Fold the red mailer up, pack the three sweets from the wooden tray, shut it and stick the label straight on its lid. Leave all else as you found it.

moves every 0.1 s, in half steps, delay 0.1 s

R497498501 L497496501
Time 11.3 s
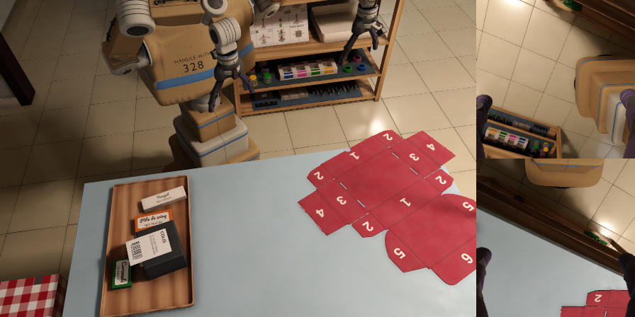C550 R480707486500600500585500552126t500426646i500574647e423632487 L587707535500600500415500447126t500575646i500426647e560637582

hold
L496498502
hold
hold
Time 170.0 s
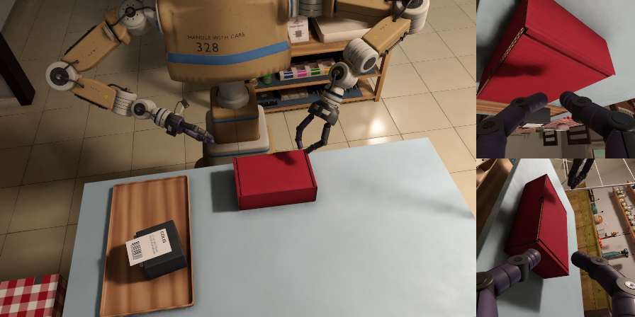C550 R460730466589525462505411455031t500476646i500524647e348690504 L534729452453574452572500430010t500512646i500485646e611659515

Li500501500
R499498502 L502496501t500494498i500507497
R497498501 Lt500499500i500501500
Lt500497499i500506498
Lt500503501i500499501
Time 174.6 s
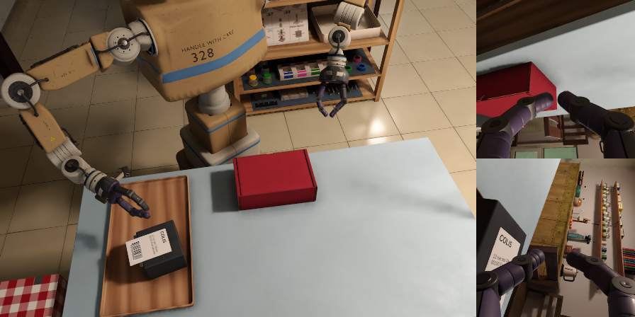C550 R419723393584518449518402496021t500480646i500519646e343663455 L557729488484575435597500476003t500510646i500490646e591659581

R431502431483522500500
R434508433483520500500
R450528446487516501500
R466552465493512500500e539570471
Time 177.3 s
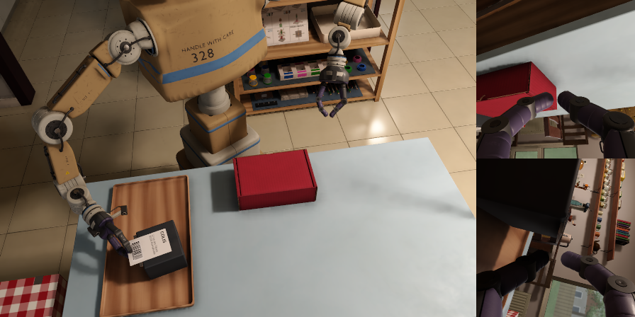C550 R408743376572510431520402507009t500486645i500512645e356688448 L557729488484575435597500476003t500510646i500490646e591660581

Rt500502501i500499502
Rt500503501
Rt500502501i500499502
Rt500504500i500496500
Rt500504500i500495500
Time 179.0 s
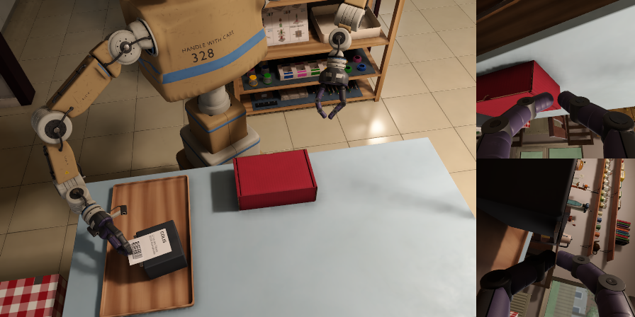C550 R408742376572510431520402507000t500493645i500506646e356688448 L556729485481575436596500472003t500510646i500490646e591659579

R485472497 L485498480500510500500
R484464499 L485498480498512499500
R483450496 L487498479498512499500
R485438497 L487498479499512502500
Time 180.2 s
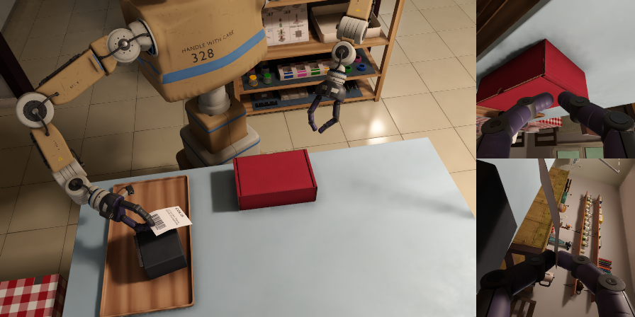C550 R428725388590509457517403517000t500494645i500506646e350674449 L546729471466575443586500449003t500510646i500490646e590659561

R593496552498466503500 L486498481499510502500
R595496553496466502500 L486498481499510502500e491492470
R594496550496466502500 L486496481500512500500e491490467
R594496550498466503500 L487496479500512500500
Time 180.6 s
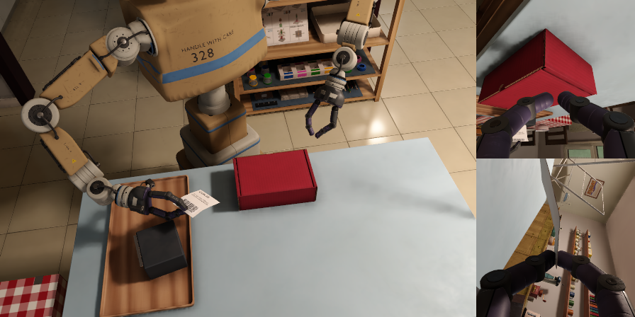C550 R449725399598509480514404523000t500494645i500506646e354677445 L543729466461574445582500442003t500510646i500490646e588659555

R594498550498466503500e549514463 L487498479500510500500
R594496550496466502500 L486496481498510499500
R596496551495466504500 L486498481498512499500
R596496551497468505500 L486498481500512500500
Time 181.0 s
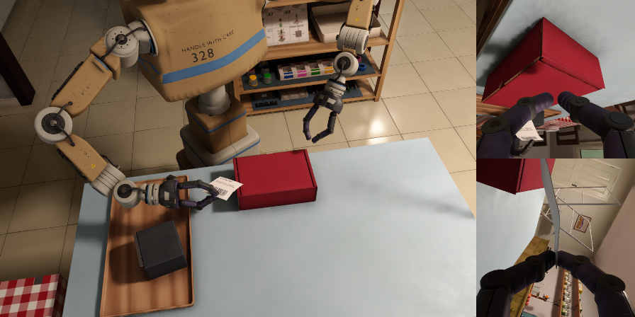C550 R469725410599510505509404528000t500494645i500506646e364680438 L540729461457574449577500436003t500510646i500490646e586658549

R594496550498468503500 L486496481500510500500
R594496550496468502500 L487496479500510500500
R594496550496468502500 L486498481500510500500
R599494551496466502500 L485498480500512500500
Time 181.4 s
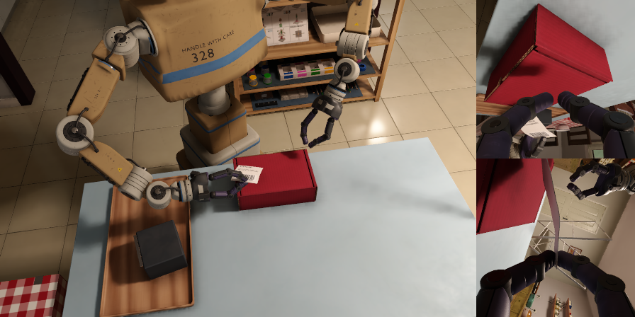C550 R490725421595513528503405532000t500494645i500506646e379683431 L537729456453575453571500429003t500510646i500490646e583658543

R594496550496468502500 L486498481498512499500
R588496548496470502500 L488498482497510501500
R556496531498482503500 L492498490
L497496498500502500500
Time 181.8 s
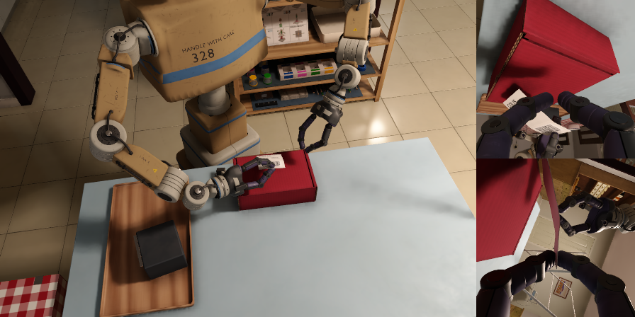C550 R509725431586514549496406534000t500494645i500506646e401685427 L535729452449574456565500424003t500510646i500490646e579658537

hold
R496498502500500500500
hold
hold
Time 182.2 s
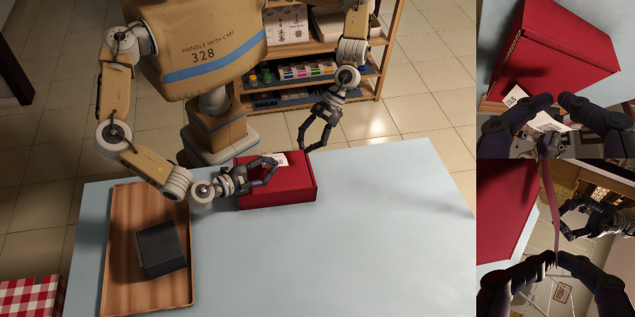C550 R510725431585515550497406534000t500494645i500506646e404685427 L534729452449574457565500424003t500510646i500490646e579658536

hold
R498496503
L499498504
hold
L499498504
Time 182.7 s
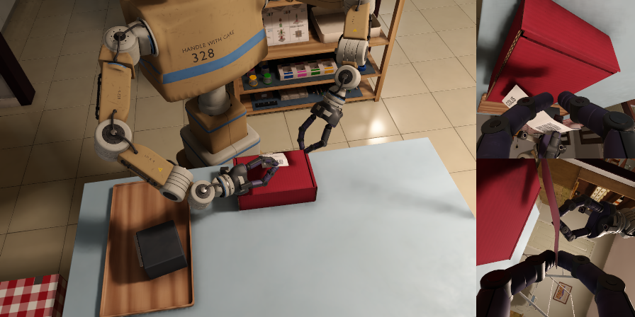C550 R510725431585515550497406534000t500494645i500506646e404685427 L535729452449574457565500424003t500510646i500490646e579658536

hold
hold
R500510507484496499500 L471504504
R499524512467494499500 L441512505
R501532503460496499500e519478494 L426516505
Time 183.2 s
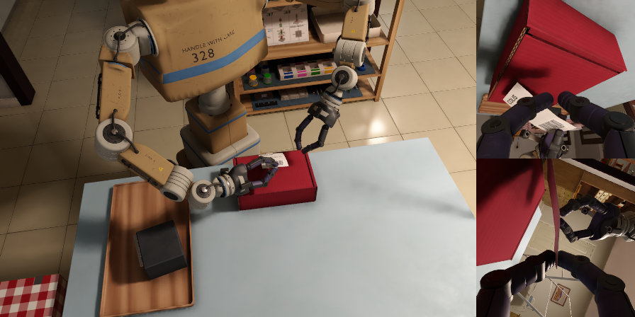C550 R510727432585518550496409541000t500494645i500506646e404684427 L531730452449574457565500424003t500510646i500490646e579658536

R500534493461498497500 L425516504
R501532488461500497500 L427514504
R500530490463500497500 L432518504
R499518497475500497500 L448526501
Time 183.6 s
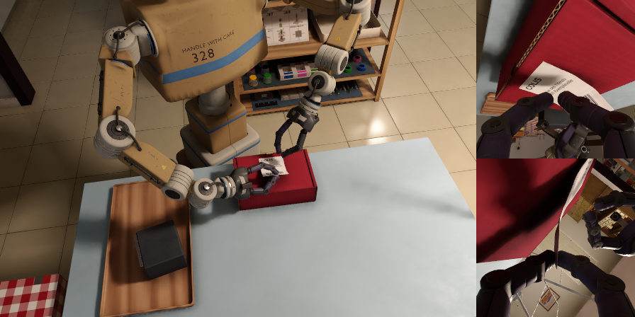C550 R510735430584531544493424565000t500494645i500506646e407681426 L515734452449575457565500424003t500510646i500490646e575662531

L472536498
L489534498
L497526501
L501514503500498500500
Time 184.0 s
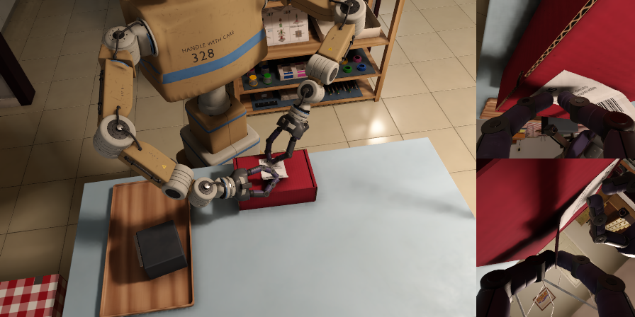C550 R510737430585533542493429570000t500494645i500506646e407680426 L509741451449574457565500424003t500510646i500490646e572667527

hold
Lt500502501
hold
L501506506t500503502
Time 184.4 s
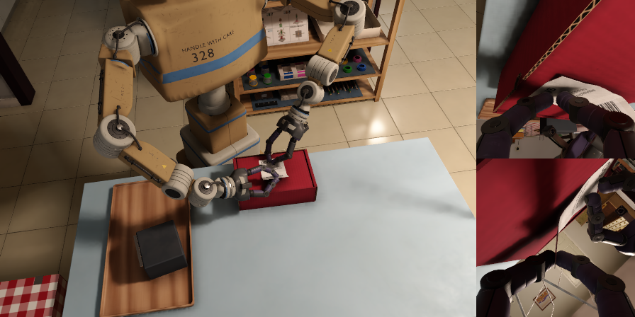C550 R510737430585533542493429570000t500494645i500506646e407680426 L510741451449574456566499424002t500509645i500490646e571668527

R499496504 L501490503e496486495
L502476497t500504502
R498496506 L504478469t500502501
R500498507 L505492447t500499499
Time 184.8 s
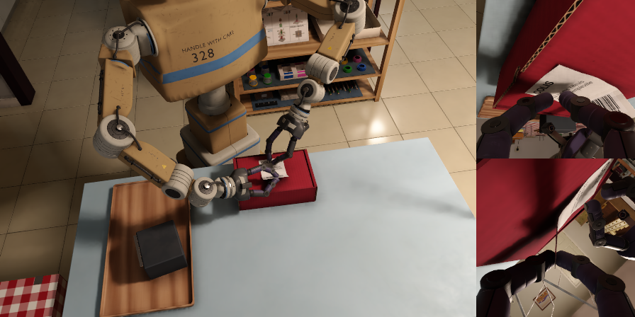C550 R510737430585533542493429570000t500494645i500506646e407680426 L510739450450574456566500425005t500512647i500490646e571666527

R499498504 L504512459
Rt500507497i500490496 L501524484
Rt500503499i500497499 L501518498
R501494503t500499500i500501500
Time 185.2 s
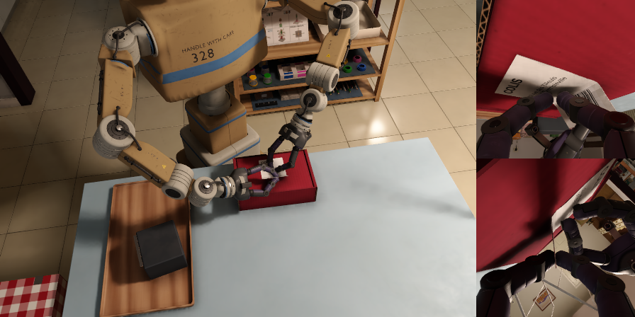C550 R510737430585533542493429570000t500493645i500506646e407680426 L511741442449574456565500424002t500509645i500490646e566667522

Rt500497500i500503500 Lt500502502
Rt500495500i500505500
Lt500501500i500503499
Rt500497500i500503500 L498510506t500497499i500509497
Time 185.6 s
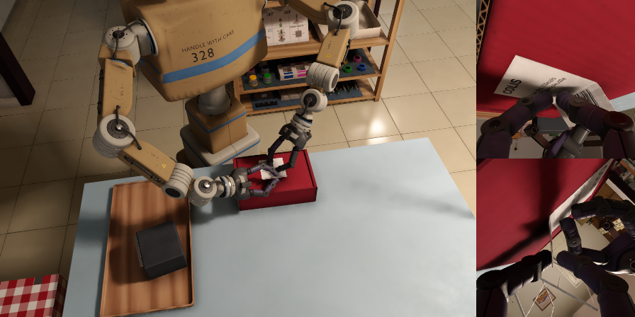C550 R510737430585533542493429570003t500489645i500509646e407680426 L511741442449574456566499424002t500508645i500490646e566667522

hold
Lt500496499i500508497
Lt500503502i500496501
Lt500504502
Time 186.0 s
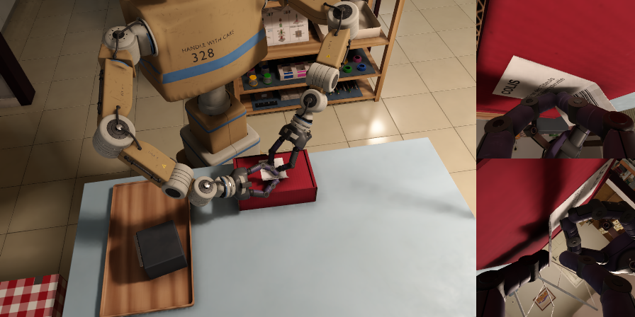C550 R510737430585533542493429570007t500487645i500511646e407680426 L511741442450574455566499425000t500507644i500494645e566668522

R499496497 Lt500505503
R500498493 Li500498501
R501496491 Lt500505503i500498501
R501494491t500501499 Lt500505503i500499501
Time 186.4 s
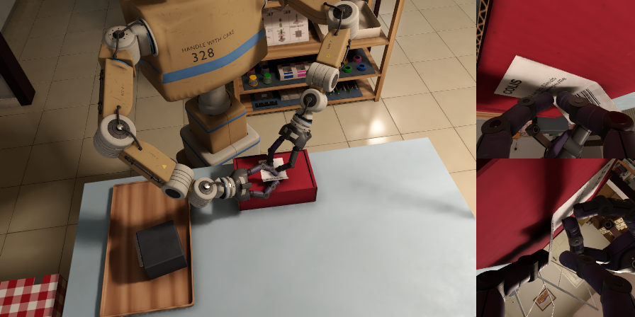C550 R510738430585533542493429570008t500487646i500511646e407680426 L511741442450574455566499424002t500509645i500490646e566668522

R501494491
R501494491 Lt500505502
R501494491
R501492491t500501499
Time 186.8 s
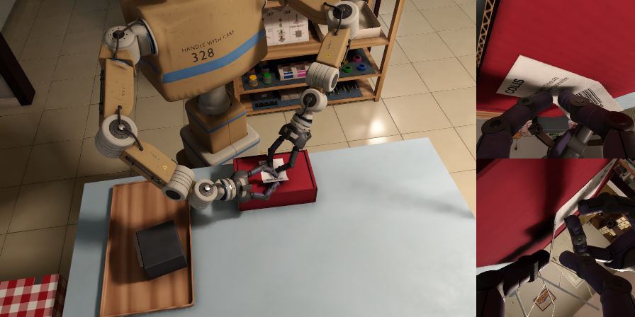C550 R510738428584533542493429570008t500487645i500511646e408681426 L511741442449574455565499424004t500511646i500490647e566668522

R501492491t500502499
R501492488
R500492486
R501490481
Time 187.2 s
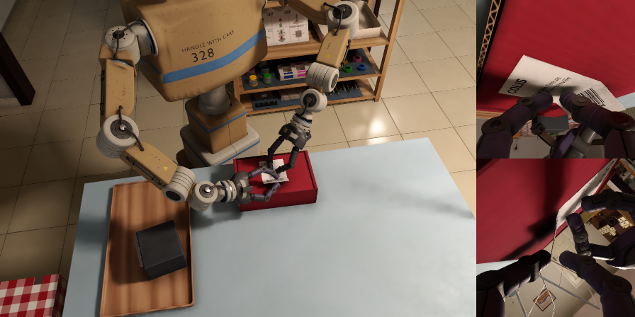C550 R510737426585533542493429570007t500488645i500511646e409681426 L510741442449574455565499424006t500513647i500490647e566668522

R501494481t500500501i500501500 Lt500501501
R505494472502500501500t500498501i500502500
R507488458515500503500t500498501 Lt500500501
R506482448527500504500
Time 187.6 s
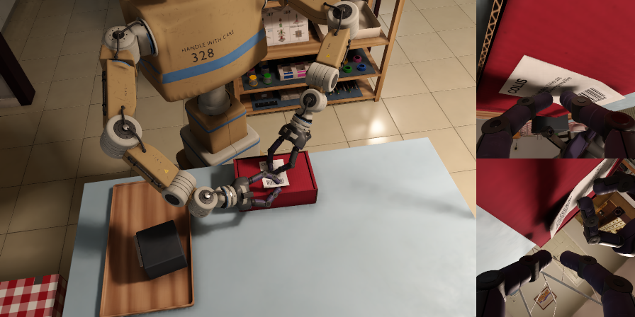C550 R511736420584533542493428569008t500487645i500512646e411681427 L510741442450574455565499424006t500512647i500490647e566668522

R503486468521500502500 Lt500500501
R500494493 L500512510
Lt500500501
hold
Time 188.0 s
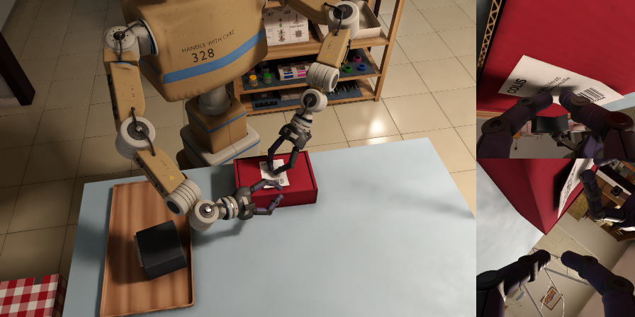C550 R511734414584528546494420560010t500487646i500513646e418686429 L511741441449574455565499424005t500512647i500490647e566667522

R499498504500500500500 Lt500499500
hold
R481488504t500487500i500513500 L501502506
R445476499t500482500i500517500 L501484498504502501500t500499500
R419466495 L503478475t500499499
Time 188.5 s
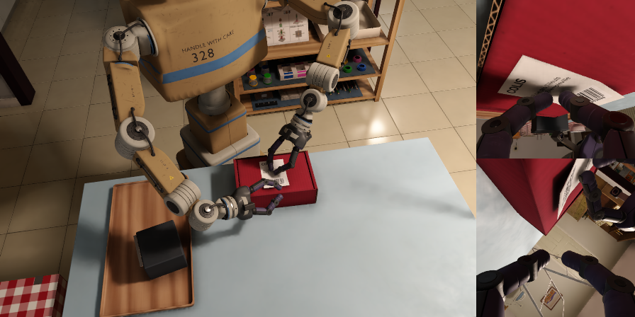C550 R510734414584528546494420560015t500483646i500516646e416685429 L511741441449574455565499424005t500511647i500490647e566667522

R411464495t500493500i500508500 L505484443500502500500t500500499
R411464495 L506502441
R411464495 L504518469
R415464497 L502518494
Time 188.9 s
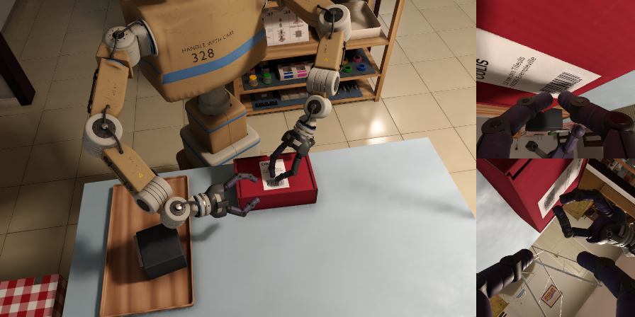C550 R492727412584528545494420560044t500469646i500530646e397677425 L512739432448574457564500423004t500510646i500490647e557667515

R415462497 L502510504
R432472497 L501498506t500501501
R470486499 L499482504
L487478501t500501501
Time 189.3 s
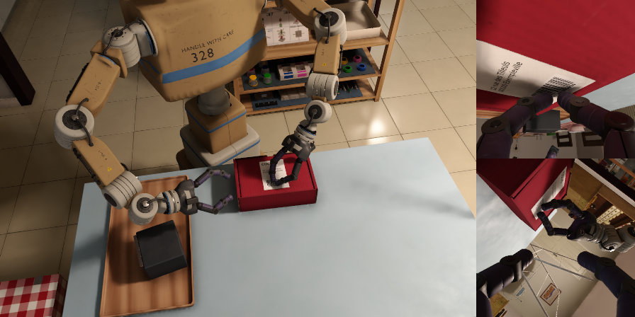C550 R475721411584528545494420560044t500469646i500530646e383671427 L512740431449574457564500423004t500510646i500490647e556668515

R502496504 L467486499
L460504499
L474518502t500499500
L492520504
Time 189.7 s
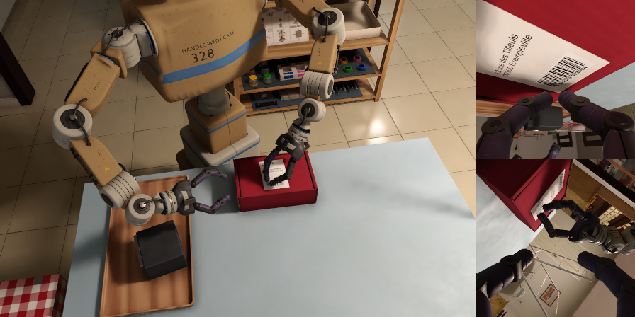C550 R474720411584528546494420560044t500469646i500530646e383670427 L506739430449574457564500423005t500511647i500490647e553667513

hold
L500508507t500501500
hold
hold
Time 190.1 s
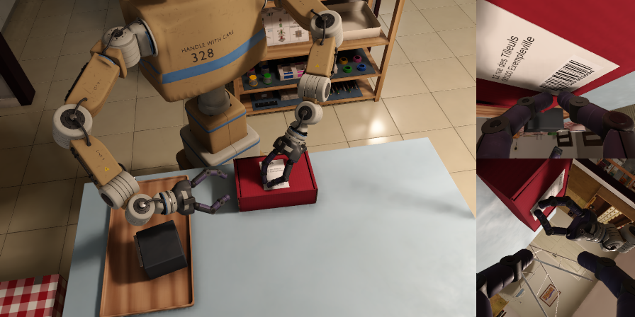C550 R474720411584528546494420560044t500469646i500530646e383671427 L505741429449574456564499424004t500510646i500490647e553669513

hold
L500504507
L499492509
L500478514t500501501
R499496504 L497480539
L498496564
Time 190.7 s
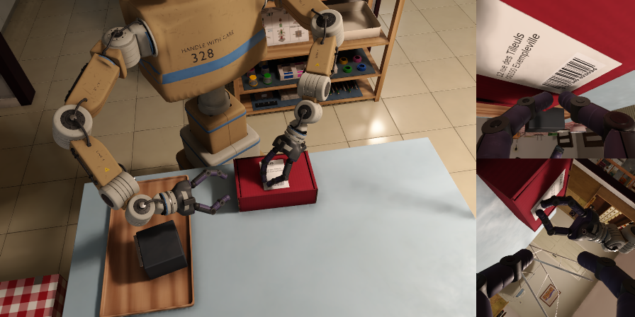C550 R474721410584528546494420560044t500469646i500530646e383671427 L505739430449574457564500423005t500511646i500490647e554668513

L497512551t500499500
L499522523
L499518509
L501504506
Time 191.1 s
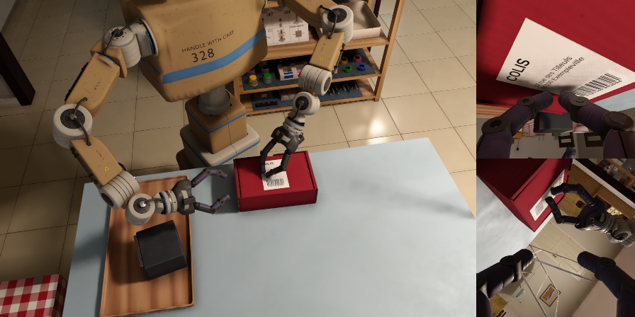C550 R474720411584528546494420560044t500469646i500530646e383670427 L504741439449574456565500424003t500510646i500490647e561669518

L500490507t500501500e496486495
L500478514
L496480538
L496496563
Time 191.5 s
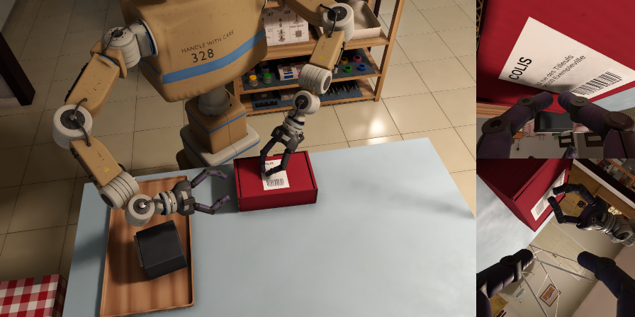C550 R474721411584528546494420560044t500469646i500530646e383671427 L504739440449574457564500424004t500511646i500490647e562666519

L498512549
L499522523
L498516506
L499504504
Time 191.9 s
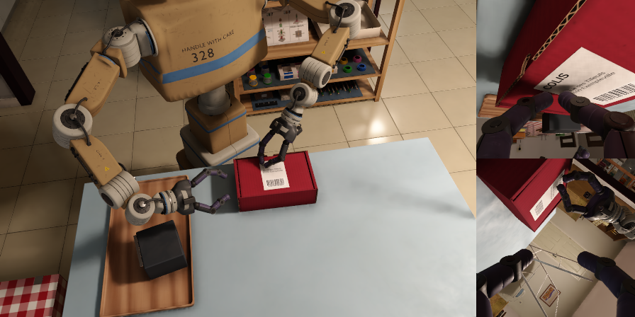C550 R474720411584528546494420560044t500469646i500530646e383670427 L504741449449574457565500424004t500511646i500490647e567668523

L504490505
L513476506
L550478508
L584494509
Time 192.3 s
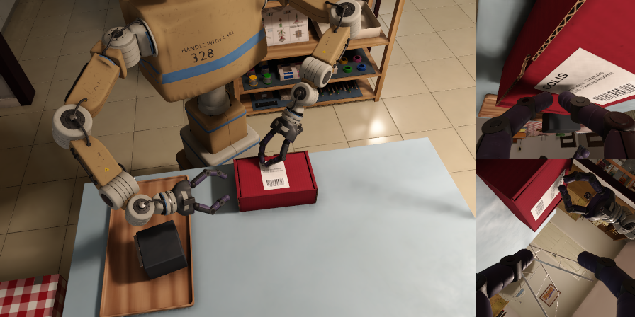C550 R474721411584528546494420560044t500469646i500530646e383671427 L505739449449574457564500424004t500511646i500490647e568666524

L566512506
L528522505
L505518503
L499504504
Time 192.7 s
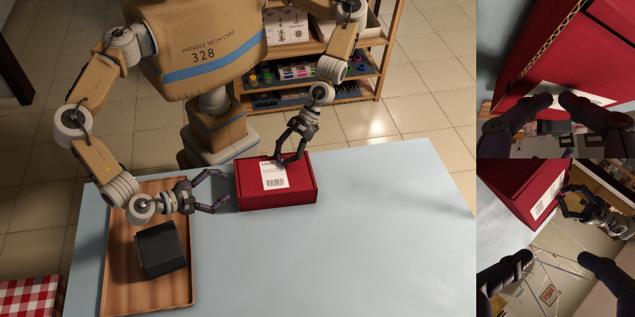C550 R474720411584528546494420560044t500469646i500530646e383671427 L517741450449574457564500423004t500510646i500490647e573667529

L499490502
L501476496
L503476468
L504492445
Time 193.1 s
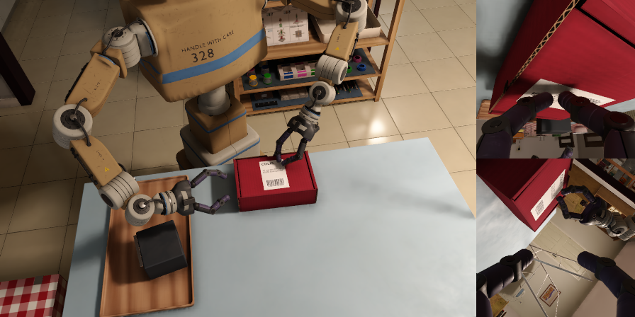C550 R474721411584528546494420560044t500469646i500530646e383671427 L517739449449574457564500423004t500511646i500490647e573666528

L502512458
L501522484
L503516499
L502504504
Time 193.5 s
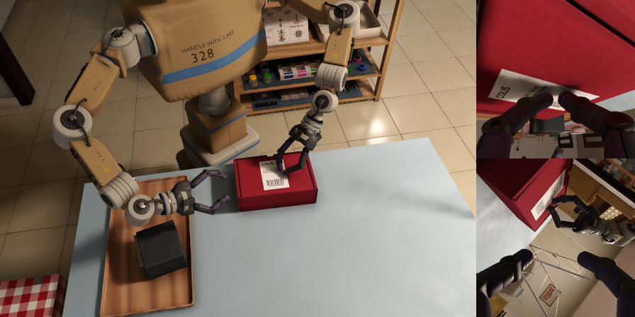C550 R474721410584528546494420560044t500469646i500530646e383670427 L518741440449574457564500423003t500510645i500490647e567667522

L501490503
L501476496
L503478468
L504494445
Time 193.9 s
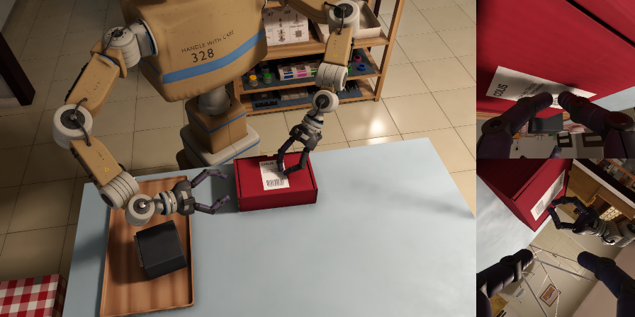C550 R474721411584528546494420560044t500469646i500530646e383671427 L518739439449574457564500423004t500510646i500490647e566666522

L503512456
L500520486
L502514501
hold
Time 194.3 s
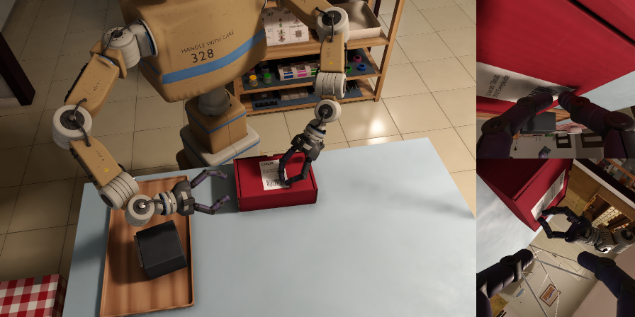C550 R474721410584528546494420560044t500469646i500530646e383670427 L518741430448574457564500423004t500510645i500490647e558668516

hold
Lt500501501
hold
Li500501499
L503502507t500509501i500495499
L509472508t500518501i500486499
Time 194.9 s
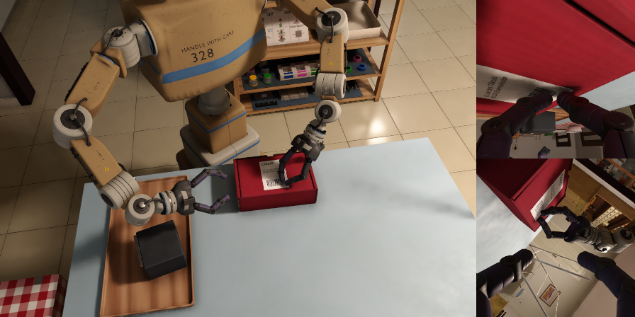C550 R474720411584528546494420560044t500469646i500530646e383671427 L519741430448574457564500423003t500509645i500489647e557669516

L522440510t500520501i500487500
L549436517t500510500i500492501
L575456525t500500499
L590470528t500496500
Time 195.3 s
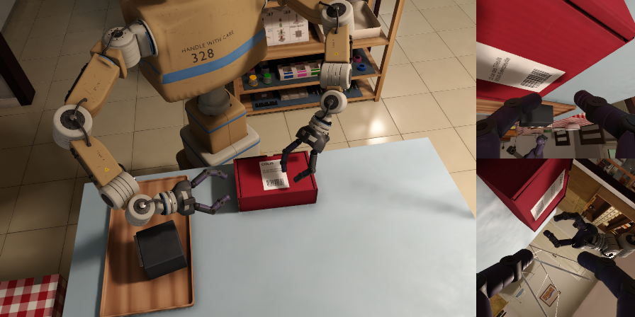C550 R474721411584528546494420560044t500469646i500530646e383670427 L524732432449574457565500424034t500528646i500477646e562663518

L595472528
L593472527
L585472524
L554480517
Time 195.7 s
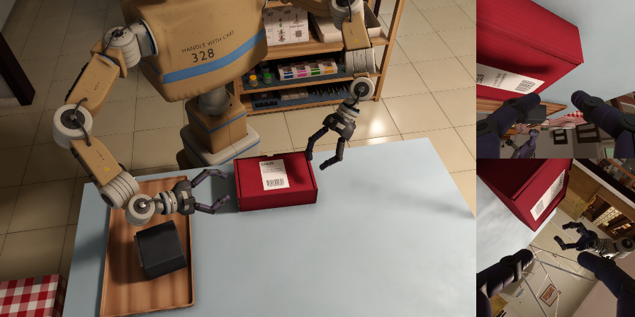C550 R474720411584528546494420560044t500469646i500530646e383670427 L544726437449574457565500424031t500524646i500477647e569659524

hold
hold
hold
hold
